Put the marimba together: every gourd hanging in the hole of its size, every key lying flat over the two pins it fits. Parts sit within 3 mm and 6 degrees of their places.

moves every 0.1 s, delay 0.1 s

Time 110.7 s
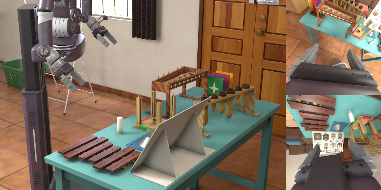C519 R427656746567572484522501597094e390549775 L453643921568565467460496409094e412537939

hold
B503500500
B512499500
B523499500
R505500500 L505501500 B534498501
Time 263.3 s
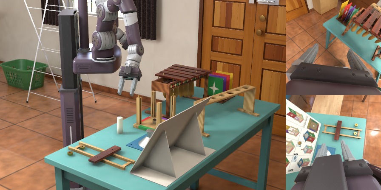C519 R480663735478576439405499533048e476556793 L497665951575565493494496400094e453559954

R476518458497514501500
R478525462498512501500
R481534468498511500500
R484541475498509500500
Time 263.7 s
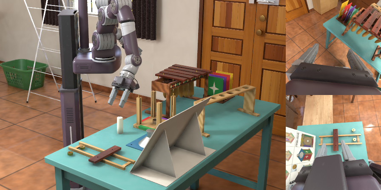C519 R470671717465574443414499551048e476566778 L497665951575565493494496400094e453559954

R489546483499505500500
R494549490499503500500
R497550496
R499547500
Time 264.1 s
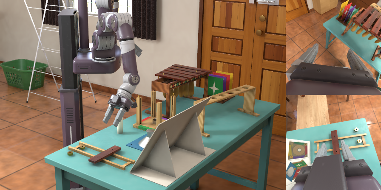C519 R465691708459574446420499560048e477585766 L497665951575565493494496400094e453559954

R500537502
R500525502
R500511501
R500503501
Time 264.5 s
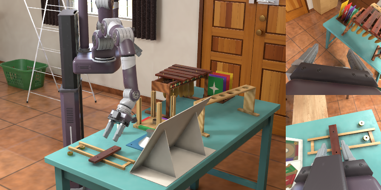C519 R464707708459573446420500560048e479600762 L498665951575565493494496400094e453559953

hold
hold
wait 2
R500499502
R500499503
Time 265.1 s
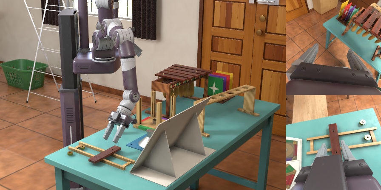C519 R464708708459573446420500560048e478601761 L497665951575565493494496400094e453559953

hold
hold
R497504497
R493510493
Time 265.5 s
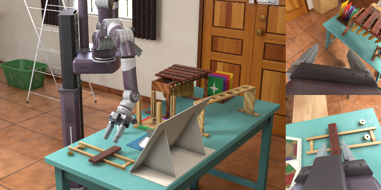C519 R464708708459573445420500560048e479601762 L497665951575565493494496400094e453559953

R490516490500501500500
R489519488
R491519490
R493517494
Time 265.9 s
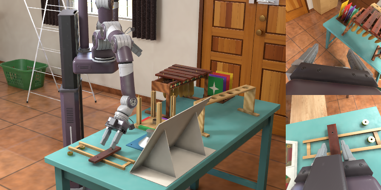C519 R461715704459573446420500561048e476608759 L497665951575565493494496400094e453559953

R495515496499500500500
R497512497
R498507499
hold
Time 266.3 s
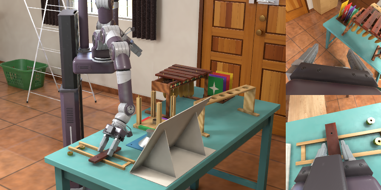C519 R458722701458573446421500561048e474616757 L497665951575565493494496400094e453559953

hold
R500498500500500500482
hold
R500499501
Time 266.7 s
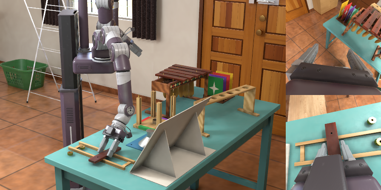C519 R458723701458573446421500561040e474617757 L497665951575565493494496400094e453559953

hold
hold
hold
R500488501
R500476501
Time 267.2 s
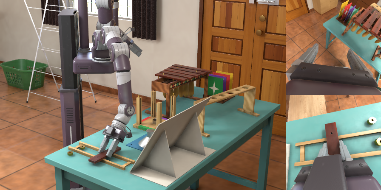C519 R458722701458573446421500561039e474617757 L497665951575565493494496400094e453559953

R500463501
R500453501
R500446500
R499445501
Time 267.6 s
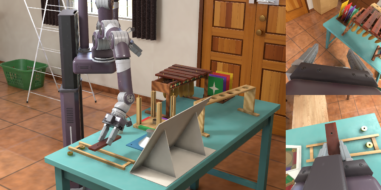C519 R458705701459573445420500560039e473602759 L497665951575565493495496400094e453559954

R501444504500500501500
R504445508500498501500
R508448516501495500500
R513452524501493500500
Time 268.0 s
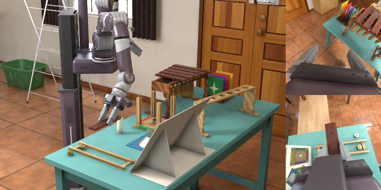C519 R460681703461573444418500558039e472581765 L497665951575565493495496400094e453559953

R518460533501490500500
R522468539501488500500
R524478544502486500500
R526486547502485499500
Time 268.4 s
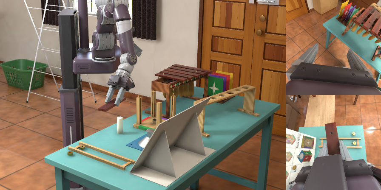C519 R468665718471573439410500543039e472563780 L497665951575565493495496400094e453559953

R527492548502485499500
R528496549502484500500
R528499549501484500500
R528500550501484499500
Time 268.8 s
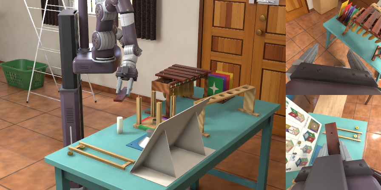C519 R480662739486575435402499521039e474555795 L497665951575565493495496400094e453559953

R528500550502483499500
R527501549502483500500
R527501549501483500500
R528500550501483500500
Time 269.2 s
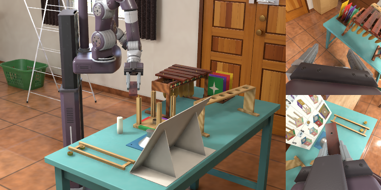C519 R492663761502575434400499497039e477552808 L497665951575565493495496400094e453559953

R528500550502484500500
R529500549501484500500
R528501550501483500500
R528501550501483499500
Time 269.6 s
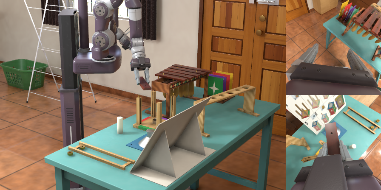C519 R504663783517575437404499473039e481551821 L497665951575565493495496400094e453559953

R528500550501483499500
R528500550500483500500
R528501550500483500500
R529501551500483499500
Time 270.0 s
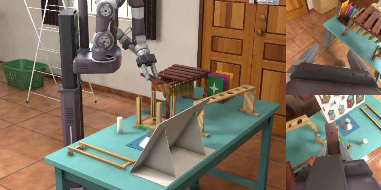C519 R516663805532575442413499450039e483552835 L497665951575565493495496400094e453559953

R529500551500483499500
R528500551500483499500
R527502551500483499500
R526505548500484499500
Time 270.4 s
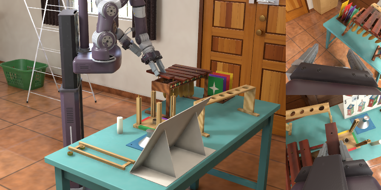C519 R528663828546574451428499430039e485554847 L498665951575565493495496400094e453559953

R519510535500488499500
R512513522500493499500
R505509510501496499500
R501503503
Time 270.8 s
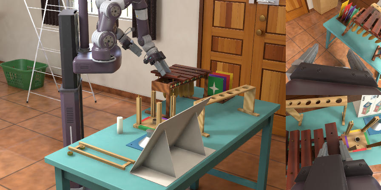C519 R536667841554573458439499421039e488559855 L498665952575565493495496400094e453559953

hold
hold
hold
hold
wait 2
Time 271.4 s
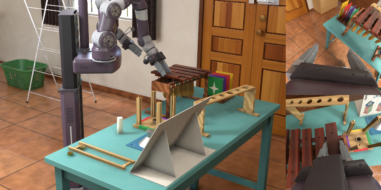C519 R536668842554573459440500420039e489559855 L498665952575565493494496400094e453559953

R499500498
hold
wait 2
R499500499
R499502499499500501500
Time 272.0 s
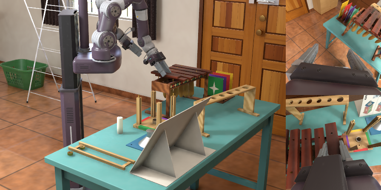C519 R536668841554573459440500420039e489559855 L498665952575565493494496400094e453559953

R499503499
R499504500
R499504500
R499504499
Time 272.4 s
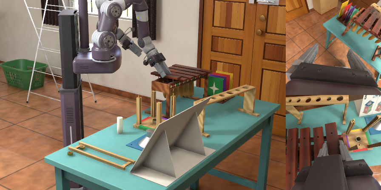C519 R536670841554573458440499420039e490560856 L498665952575565493494496400094e453559953

R500505499
R500505499
R499504499
R499505499
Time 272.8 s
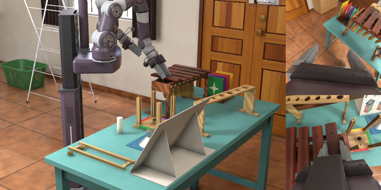C519 R536672841554573458440499420039e491562857 L498665952575565493494496400094e453559953

R499505499
R499505499
R499505499
R499505499
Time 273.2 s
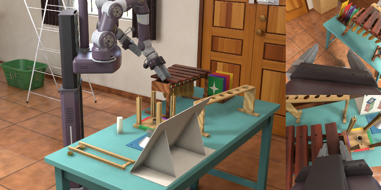C519 R536675841554573458440499420039e492564858 L498665952575565493494496400094e453559953

R499503499
R499499499
hold
hold
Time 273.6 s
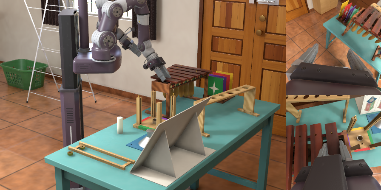C519 R536675841554573458440499420039e493565858 L498665952575565493495496400094e453559953

hold
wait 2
R499500499500500500510
R499500499500500500506
R500498499
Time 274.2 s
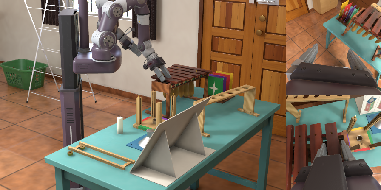C519 R535675841554573458440499420049e493565858 L498665952575565493494496400094e453559953

R500490499
R499480499501500500509
R496467499
R492457497500500500527
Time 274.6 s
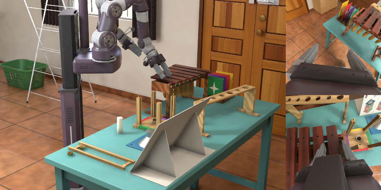C519 R535669841554574459440499420054e490561856 L498665952575565493494496400094e453559953

R486454496
R480456495499500500513
R480465495
R485476496
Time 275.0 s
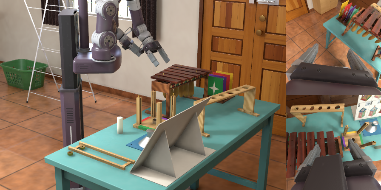C519 R528650840555573460441500419094e475546848 L498665951575565493494496400094e453559954

R493487497
hold
hold
R500500500500501500500
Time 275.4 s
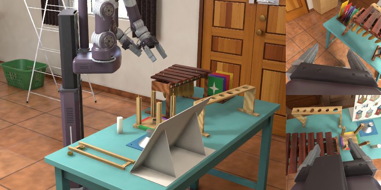C519 R526645839554573459441499420094e468542843 L497665951575565493494496400094e453559953

hold
hold
hold
hold
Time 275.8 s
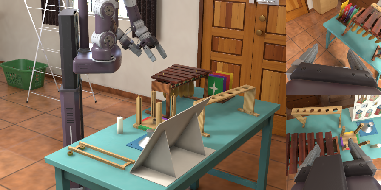C519 R526645839554573459440499420094e468542844 L497665951575565493494496400094e453559953

hold
hold
hold
hold
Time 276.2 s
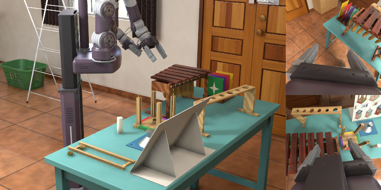C519 R526645839554573459440499420094e468542844 L498665951575565493494496400094e453559953

hold
hold
hold
hold
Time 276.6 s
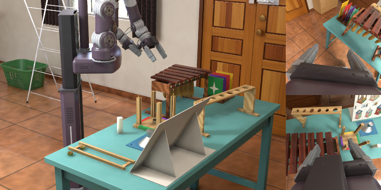C519 R526645839554573459440499420094e468542844 L497665951575565493494496400094e453559953

done
